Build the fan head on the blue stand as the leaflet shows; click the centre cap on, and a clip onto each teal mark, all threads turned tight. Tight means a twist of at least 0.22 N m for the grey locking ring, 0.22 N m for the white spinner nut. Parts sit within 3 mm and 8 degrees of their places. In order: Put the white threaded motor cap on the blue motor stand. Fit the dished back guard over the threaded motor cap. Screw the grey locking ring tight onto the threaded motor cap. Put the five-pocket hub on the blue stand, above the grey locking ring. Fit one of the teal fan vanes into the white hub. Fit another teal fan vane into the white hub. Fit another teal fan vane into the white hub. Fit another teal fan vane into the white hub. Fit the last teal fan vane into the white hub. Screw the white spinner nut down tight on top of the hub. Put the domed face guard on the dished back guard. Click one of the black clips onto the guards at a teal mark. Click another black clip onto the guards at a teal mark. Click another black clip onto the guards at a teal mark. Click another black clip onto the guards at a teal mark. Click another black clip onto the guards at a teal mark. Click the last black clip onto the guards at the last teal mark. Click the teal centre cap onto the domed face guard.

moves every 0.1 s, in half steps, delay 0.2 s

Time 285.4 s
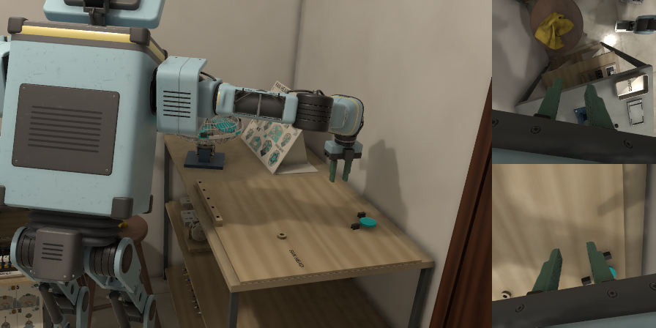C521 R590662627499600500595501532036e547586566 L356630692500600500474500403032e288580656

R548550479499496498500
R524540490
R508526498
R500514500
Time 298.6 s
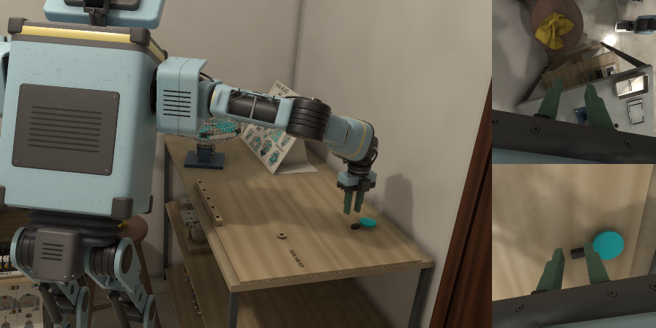C521 R592673601501600500589500546029e543587550 L356630692500600500474500403032e288580656

R507506489
R512512479
R514518477500498500500
R512522477
R508526487
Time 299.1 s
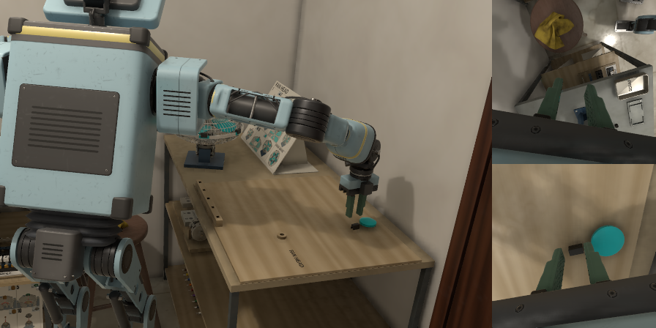C521 R594676597500600500588500547029e543588550 L356630692500600500474500403032e288580656

R503526495
R500520500
R500514500
hold
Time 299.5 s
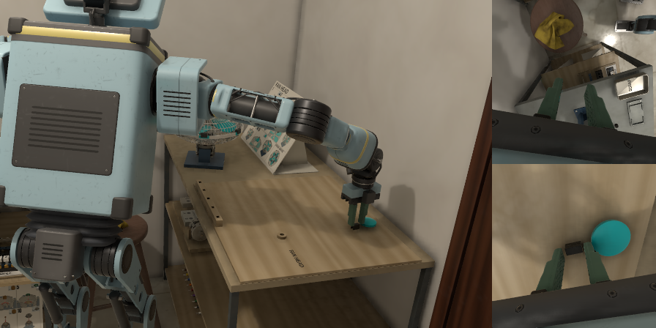C521 R595681596500600500588500547029e543588552 L356630692500600500474500403032e288580656

R500502500
R500500500500500500471
hold
hold
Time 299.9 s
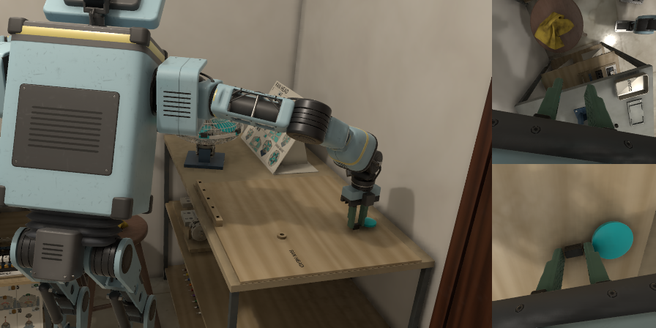C521 R595682596500600500588500547023e543589552 L356630692500600500474500403032e288580656

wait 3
R500478500
R499452503e490498474
R486434509501506502500
R469430520501510502500
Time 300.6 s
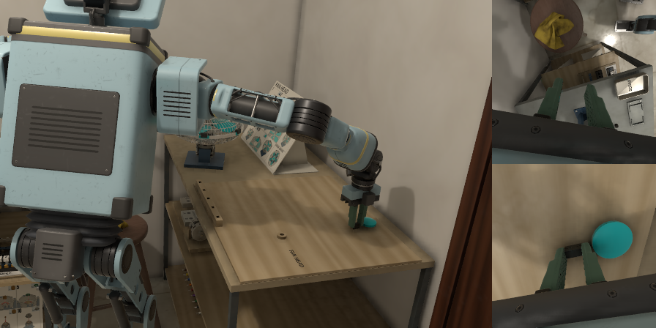C521 R595678596501600500588500547023e542588549 L356630692500600500474500403032e288580656

R443438539498514501500
R419448557500520500500
R405460566501522502500e494492489
R402468567499524503500e500498500
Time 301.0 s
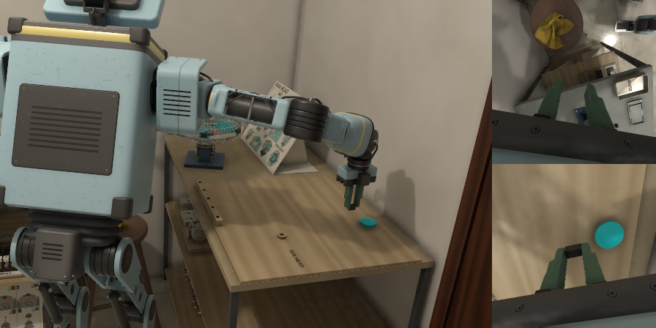C521 R583663604501600500593499537023e540584544 L356630692500600500474500403032e288580656

R400470569499526503500e506502511
R401470571501528502500
R399470572501528502500
R398470570499530503500
